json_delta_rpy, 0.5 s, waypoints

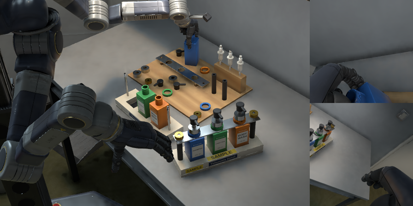R 271 -521 384, 0 0 -100, 98 20 0, 96, tips 15 -12 123, 21 106 124, 4 106 125, -13 107 122, -28 104 102. L 607 347 111, 0 0 -100, -49 -87 0, 44, tips 15 -16 124, 24 -75 125, 7 -76 125, -10 -40 63, -21 -39 57. Base. Camera 212 -1287 1160, 10 77 -63, 98 -19 -7

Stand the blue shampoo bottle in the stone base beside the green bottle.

{"right": {"position": {"x": 0.0, "y": -0.5, "z": -0.2}, "rotation": {"roll": -0.1, "pitch": -0.1, "yaw": -0.4}}, "left": {"position": {"x": -22.4, "y": -18.7, "z": 49.2}, "rotation": {"roll": -0.1, "pitch": -0.1, "yaw": -17.4}, "grip": 0.31, "thumb": {"thumb_x": 2.0, "thumb_y": -28.8, "thumb_z": -7.0}, "index": {"index_x": -1.1, "index_y": 15.0, "index_z": -3.0}, "middle": {"middle_x": -1.0, "middle_y": 15.0, "middle_z": -4.0}, "ring": {"ring_x": 0.1, "ring_y": 0.1, "ring_z": -4.4}, "little": {"little_x": 0.5, "little_y": -0.3, "little_z": -3.8}}, "base": {"forward": 0.4, "left": 0.0, "turn_left": 0.0}}
